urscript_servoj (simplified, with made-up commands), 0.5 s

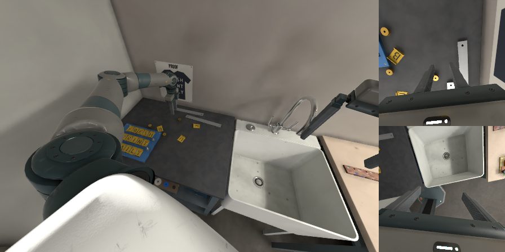R joints 115 36 -93 115 -67 92 -101, 504 -138 416, 0 0 -100, 0 -100 0, 128. L joints 71 62 -89 67 -92 72 116, 613 606 59, 0 -1 -100, 93 36 -1, 46. Torso joints 863. Base. Head 39 48. Camera 117 52 706, 52 42 -75, 63 -78 0
right: servoj([2.0079, 0.6241, -1.6281, 2.0004, -1.1685, 1.6042, -1.7678])
right: rq_move(0)
left: servoj([1.2451, 1.0829, -1.5592, 1.1701, -1.5997, 1.2559, 2.0309])
left: rq_move(164)
set_torso([0.863])
set_base([0.000, 0.000, 0.0000])
set_head([0.6800, 0.8403])

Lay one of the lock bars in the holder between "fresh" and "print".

right: servoj([2.0094, 0.6231, -1.6272, 2.0030, -1.1666, 1.6038, -1.7642])
left: servoj([1.2587, 0.7987, -1.5253, 0.6868, -1.5707, 1.2816, 1.8245])
set_base([0.000, 0.000, 0.0002])
